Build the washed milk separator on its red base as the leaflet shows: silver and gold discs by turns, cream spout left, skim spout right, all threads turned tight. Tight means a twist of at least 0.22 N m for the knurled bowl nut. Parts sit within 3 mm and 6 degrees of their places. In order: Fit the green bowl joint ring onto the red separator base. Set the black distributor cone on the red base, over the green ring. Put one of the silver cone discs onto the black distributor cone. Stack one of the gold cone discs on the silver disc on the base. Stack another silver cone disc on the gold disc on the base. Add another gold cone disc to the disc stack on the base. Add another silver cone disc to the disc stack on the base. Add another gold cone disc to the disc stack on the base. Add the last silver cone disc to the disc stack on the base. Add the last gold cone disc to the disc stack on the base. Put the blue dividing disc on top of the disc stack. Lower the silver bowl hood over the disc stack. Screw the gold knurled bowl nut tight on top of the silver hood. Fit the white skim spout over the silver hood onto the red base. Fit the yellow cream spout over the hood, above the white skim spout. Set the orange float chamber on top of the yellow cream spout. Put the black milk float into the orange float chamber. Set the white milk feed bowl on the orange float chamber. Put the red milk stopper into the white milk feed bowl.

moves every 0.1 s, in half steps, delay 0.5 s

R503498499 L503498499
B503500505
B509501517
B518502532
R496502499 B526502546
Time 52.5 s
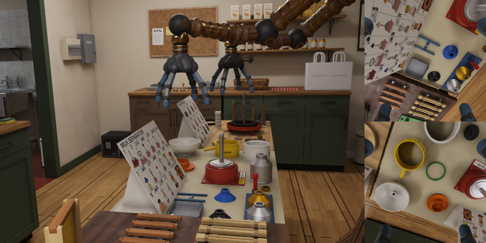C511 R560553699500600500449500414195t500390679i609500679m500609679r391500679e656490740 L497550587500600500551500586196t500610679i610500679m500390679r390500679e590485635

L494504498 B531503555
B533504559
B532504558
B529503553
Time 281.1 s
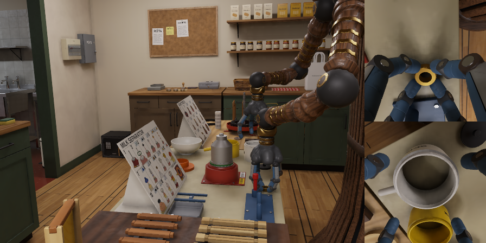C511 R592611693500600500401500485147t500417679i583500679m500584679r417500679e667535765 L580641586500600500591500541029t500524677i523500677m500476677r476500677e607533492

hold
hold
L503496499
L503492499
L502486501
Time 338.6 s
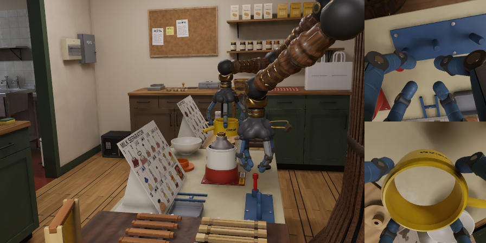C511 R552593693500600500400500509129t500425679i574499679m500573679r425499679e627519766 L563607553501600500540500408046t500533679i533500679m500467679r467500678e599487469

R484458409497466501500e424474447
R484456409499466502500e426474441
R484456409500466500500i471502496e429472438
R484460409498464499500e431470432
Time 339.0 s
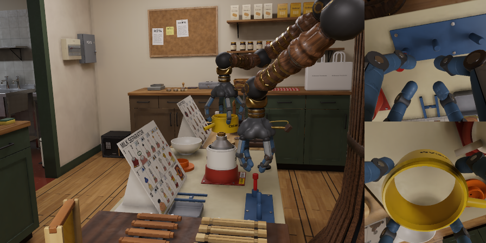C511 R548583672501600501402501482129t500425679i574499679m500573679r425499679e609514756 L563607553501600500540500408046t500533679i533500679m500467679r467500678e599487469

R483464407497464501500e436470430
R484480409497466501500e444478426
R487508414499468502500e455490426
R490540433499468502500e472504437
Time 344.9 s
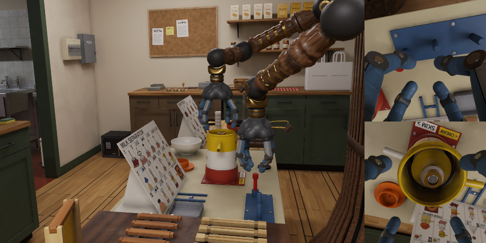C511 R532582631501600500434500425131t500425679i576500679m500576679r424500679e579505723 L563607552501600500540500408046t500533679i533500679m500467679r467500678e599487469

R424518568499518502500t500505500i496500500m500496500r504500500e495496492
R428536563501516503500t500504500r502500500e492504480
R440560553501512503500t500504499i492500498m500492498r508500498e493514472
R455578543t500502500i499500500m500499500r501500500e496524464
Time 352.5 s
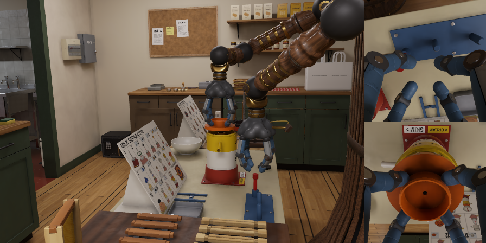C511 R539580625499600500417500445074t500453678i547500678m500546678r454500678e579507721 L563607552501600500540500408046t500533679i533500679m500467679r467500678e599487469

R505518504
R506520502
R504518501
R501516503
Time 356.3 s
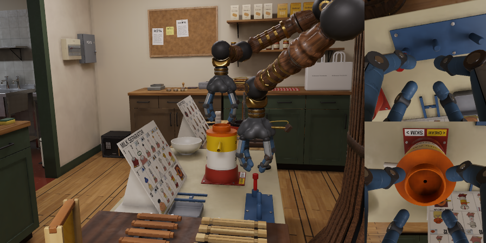C511 R540572625500600500417500445083t500449679i552500679m500552679r449500679e578504722 L563607553501600500540500408046t500533679i533500679m500467679r467500678e599487469

R590540550t500506499i494500499m500494499r507500499e554532551
R590540550t500504500i494500500m500494500r506500500e554528550
R589544549t500502500i497500499m500497499r503500499
R585550548t500508496i487500494m500488494r513500494
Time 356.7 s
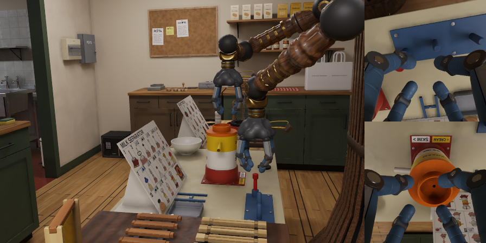C511 R551569631499600500417499445050t500467679i536500679m500536679r465500680e585507733 L563607553501600500540500408046t500533679i533500679m500467679r467500678e599487468

R582558545t500501499i498500499m500498499r503500499
R574568542t500498501i501500502m500500502r498500502
R565578537503498499500r494500503e549516530
R553588530e540516519
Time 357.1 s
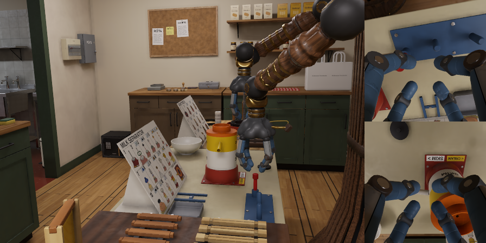C511 R568577641499600499417499445033t500475679i528500679m500528679r474500679e594512742 L563607553501600500540500408046t500533679i533500679m500467679r467500678e599487468

R540596523501500498500e536522511
R527600514e532526501
R516596510e524526494
R509576505e514522490
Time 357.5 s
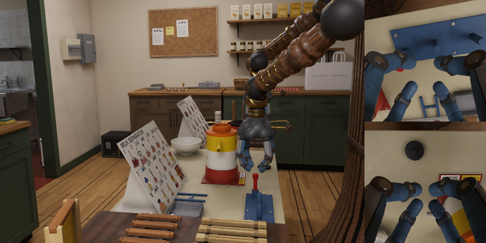C511 R587593652499600500417499445026t500477678i523500678m500523678r478500678e611519754 L563607553501600500540500408046t500533679i533500679m500467679r467500678e599487468

R505550504e507516492
R504524501
hold
hold
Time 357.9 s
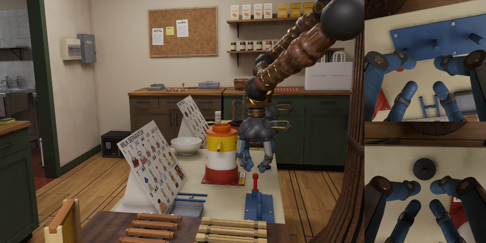C511 R595614656500600500417500444027t500476679i524500679m500523679r476500679e618525755 L563607552501600500540500408046t500533679i533500679m500467679r467500678e599487469

hold
hold
hold
hold
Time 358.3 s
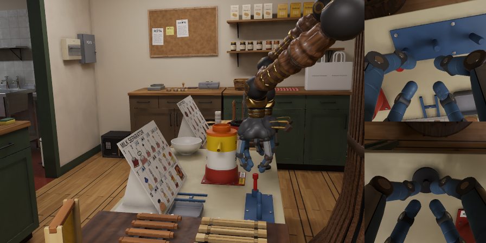C511 R595624656500600500417501444027t500476679i524500679m500523679r476500679e619527754 L563607553501600500540500408046t500533679i533500679m500467679r467500678e599487469

R501500503
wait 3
R498518499
R494536500
R494550500
R497554501
R502544501
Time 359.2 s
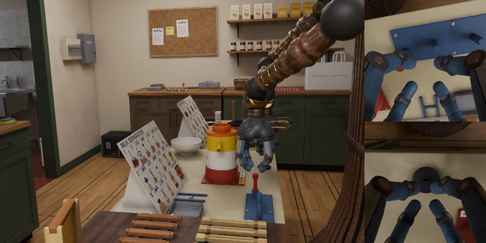C511 R595624656500600500417500444027t500476679i524500679m500523679r476500679e619527754 L563607553501600500540500408046t500533679i533500679m500467679r467500678e599487469

R502528501
R502512501
hold
Rm500501500
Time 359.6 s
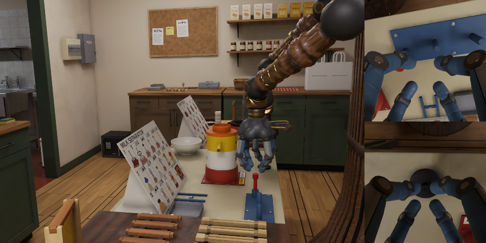C511 R594634656500600501417501444027t500476679i524500679m500523679r476500679e620530751 L563607553501600500540500408046t500533679i533500679m500467679r467500679e599487469

hold
Rt500503500i497500500m500498500r503500500
Rt500505500i495500500m500496500r505500500
Rm500495500
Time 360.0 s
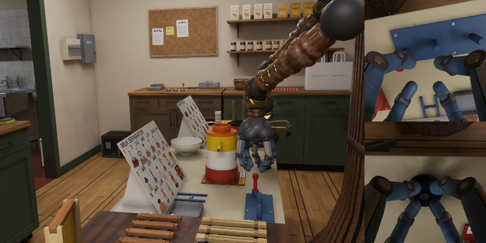C511 R594638656500600500417500444027t500476679i524500679m500523679r476500679e621532750 L563607552501600500540500408046t500533679i533500679m500467679r467500678e599487469

Rt500505500i495500500m500495500r505500500
Rt500505500i495500500m500495500r505500500
Rt500505500i495500500m500495500r505500500
Rt500499500i495500500m500495500r505500500
Rt500502498i497500498m500498498r503500498
Rt500505497i493500496m500494496r506500496
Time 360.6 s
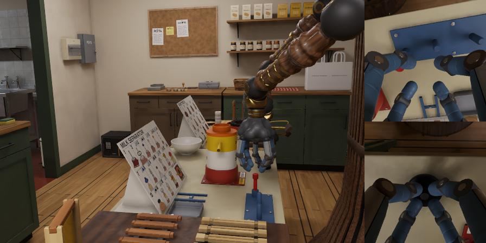C511 R594638656500600500417500444018t500481679i519500679m500519679r481500679e621532750 L563607553501600500540500408046t500533679i533500679m500467679r467500678e599487469

Rt500507497i492500495m500493496r507500495
Rm500494496
Ri493499496
hold
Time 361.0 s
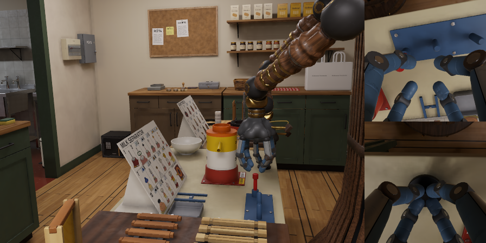C511 R594638656500600500417500444011t500484679i515500679m500515679r485500679e621532750 L563607553501600500540500408046t500533679i533500679m500467679r467500678e599487469

Rr507499496
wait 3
R502498501
R502496501
R501494503
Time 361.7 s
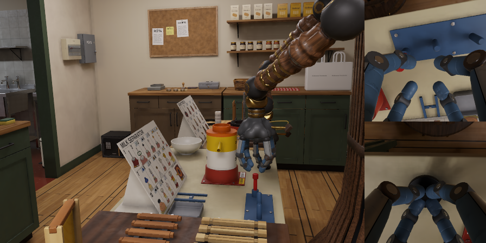C511 R594638656500600500417501444009t500486678i514501678m500515678r485500678e620532750 L563607553501600500540500408046t500533679i533500679m500467679r467500678e599487469

R501486503
R502470501
R502452501
R502428501
R502408501e484466522
R500396500e480462520
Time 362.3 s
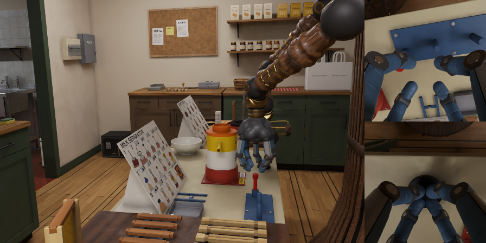C511 R594637656500600500417500444009t500486678i514501678m500515678r485500678e620531750 L563607553501600500540500408046t500533679i533500679m500467679r467500678e599487469

R498394499e477466515
R489396494t500505497i493498496m501494497e473472505
R477400487e465474496
R463406478e455476484
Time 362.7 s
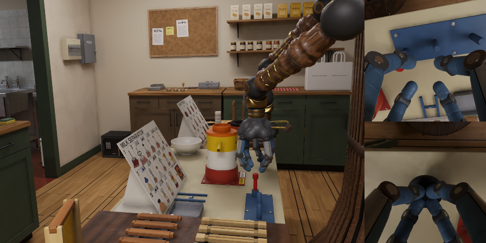C511 R594624656500600500417500444009t500486678i514501678m500514678r485500678e619526754 L563607553501600500540500408046t500533679i533500679m500467679r467500678e599487469

R451414471500500500500e446478472
R439424463e439480463
R428436459e436480453
R421450454e436480447
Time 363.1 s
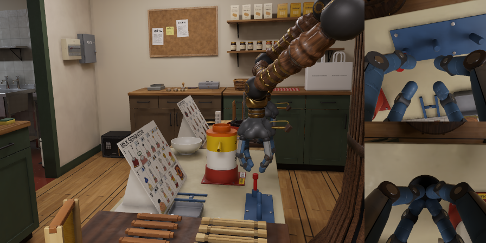C511 R591601655500600500417500444009t500486678i514501678m500514678r486500678e613519756 L563607553501600500540500408046t500533679i533500679m500467679r467500678e599487469

R415462452e438478443
R414468450e440476442
R414470450e445476442
R413470451e447474440
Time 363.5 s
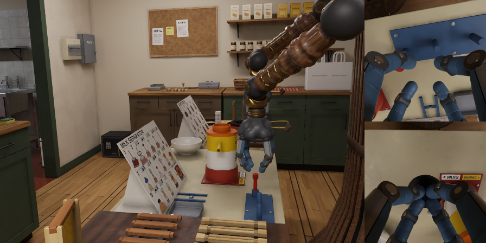C511 R581585649500600500417500444009t500486678i514500678m500514678r486500678e604516751 L563607553501600500540500408046t500533679i533500679m500467679r467500678e599487469

R415472452e451472442
R426482458e460476447
R440494467
R463512480
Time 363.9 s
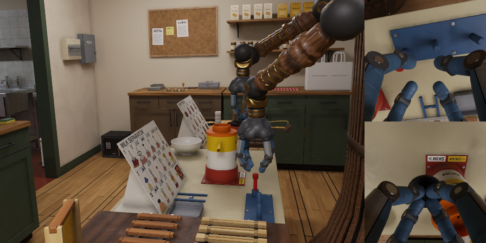C511 R560575637501600500417501444009t500486678i514500678m500514678r486500678e588510735 L563607553501600500540500408046t500533679i533500679m500467679r467500678e599487469

R484526492
R497522501
hold
Ri492497495
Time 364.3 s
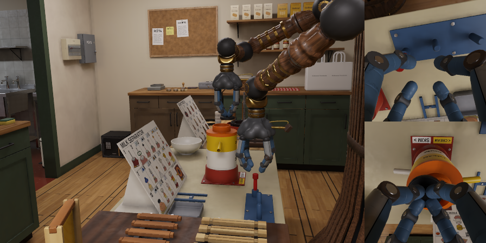C511 R543571627501600500417501444009t500486678i514500678m500514678r486500678e579504723 L563607552501600500540500408046t500533679i533500679m500467679r467500678e599487469

hold
R502500501
R502510501
R504522501
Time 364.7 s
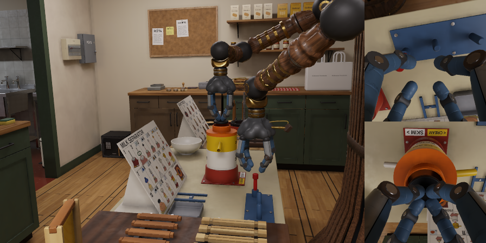C511 R539575625500600500417500444009t500486678i514500678m500514678r486500678e579506721 L563607553501600500540500408046t500533679i533500679m500467679r467500678e599487469

R504528501
R503530503i492498496m500495498r507498497
R504524501
R504516501e501502498
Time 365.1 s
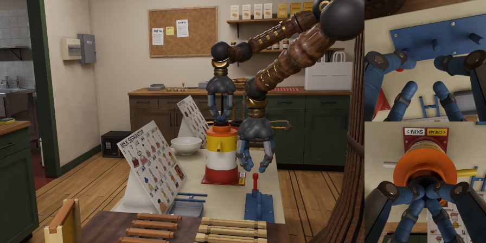C511 R539575625500600500417500444009t500485678i514500678m500514678r486500678e579506721 L563607552501600500540500408046t500533679i533500679m500467679r467500678e599487468

hold
hold
R504500501
hold
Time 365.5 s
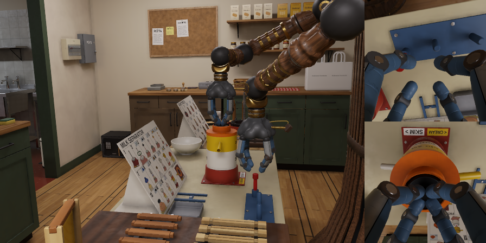C511 R539582625500600500417500444009t500485678i514500678m500514678r486500678e580510721 L563607553501600500540500408046t500533679i533500679m500467679r467500678e599487469

hold
hold
Rt500503499i496499498m500497499r503499498
Rt500499500i499500500m500499500r501500500
